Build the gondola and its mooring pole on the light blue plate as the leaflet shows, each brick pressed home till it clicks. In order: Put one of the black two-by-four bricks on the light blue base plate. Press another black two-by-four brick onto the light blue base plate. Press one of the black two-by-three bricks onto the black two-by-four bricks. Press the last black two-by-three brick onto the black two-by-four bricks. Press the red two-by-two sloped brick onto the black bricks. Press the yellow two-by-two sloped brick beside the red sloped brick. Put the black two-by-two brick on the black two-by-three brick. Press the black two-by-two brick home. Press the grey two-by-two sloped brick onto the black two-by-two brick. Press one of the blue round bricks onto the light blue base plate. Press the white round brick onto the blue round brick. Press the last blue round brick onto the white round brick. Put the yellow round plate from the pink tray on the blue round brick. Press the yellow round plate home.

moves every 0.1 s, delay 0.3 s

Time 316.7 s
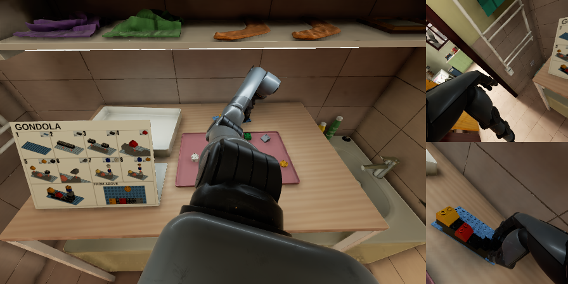C545 R544633442495600497469501595025t517525623i525567625m506567624r486543556e508590349 L373562243500600500596500473096t517513622i529394623m506393625r482393621e408550153 E425545

hold
Rt503528491
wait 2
R500501500t501515497i499492498m500493498
R500500500t501500500i500499500m500499500
Rt500499500i500501500m500501500
R500500500t500499500i500502500m500502500
R500497500t500499500i500502500m500502500
R501494499t500498500i500503500m500503500
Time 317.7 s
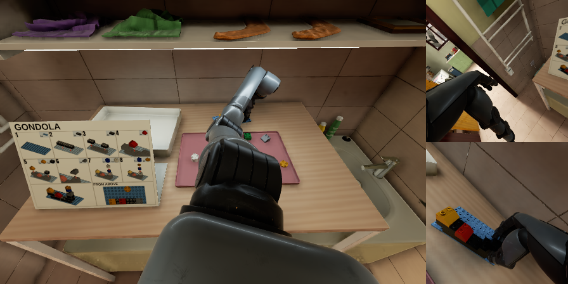C545 R543633442495600496469502595029t517522624i525568625m506568625r486543556e508590349 L373562243500600500596500473096t517513622i529394623m506393625r482393621e408550152 E425545

R503486495t500493500i501507500m500507500r500499504
R506479488500499499500t500495500r500497506e493498501
R512479477501497499500t500497500r500498507
R517483466501495499500r500499506
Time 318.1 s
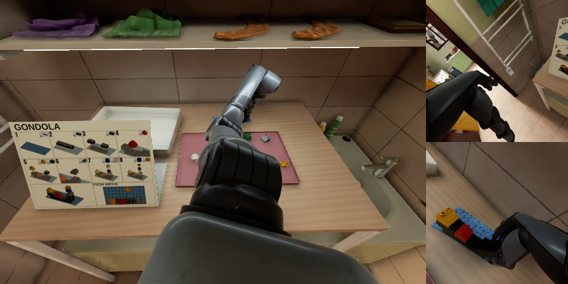C545 R544630441495600496469502595036t517520624i526572625m506572625r486543557e508590349 L373562243500600499596500473096t517513622i529394623m506393625r482393621e408550152 E425545

R523491455501494499500r500500504
R527498449501493498500r500500503
R527505449501493498500t500501500
R525510452500493499500
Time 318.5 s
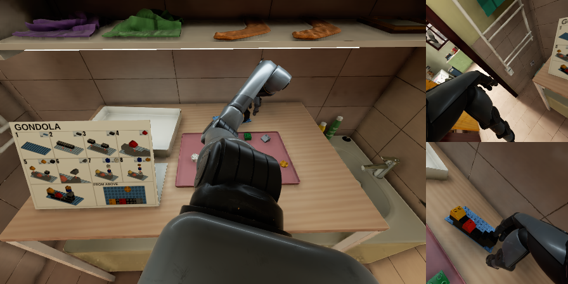C545 R550623430497600498464501593043t517517624i526576625m506576625r487540564e505592348 L373562243500600499596500473096t517513622i529394623m506393625r482393621e408550152 E425545

R520517461500494499500e504513490
R515522472500496499500
R509523484
R504520493499499500500
